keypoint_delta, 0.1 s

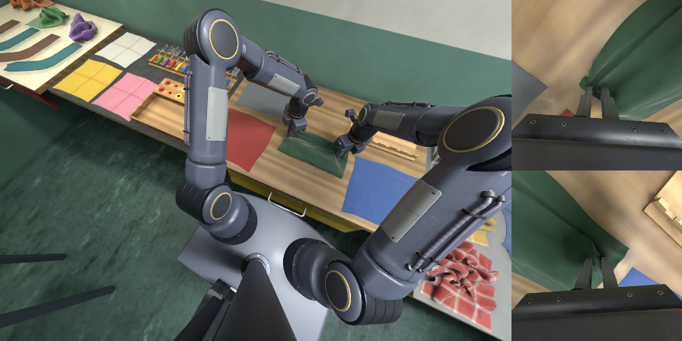R 348 624 348, 0 100 0, 96 0 28, 15. L 150 625 455, -1 100 0, 28 0 -96, 15. Base. Head 30 66. Camera 1463, 0 92 40, 100 0 0

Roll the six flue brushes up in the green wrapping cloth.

R500500500 L500500500501501496499500504 B500500500
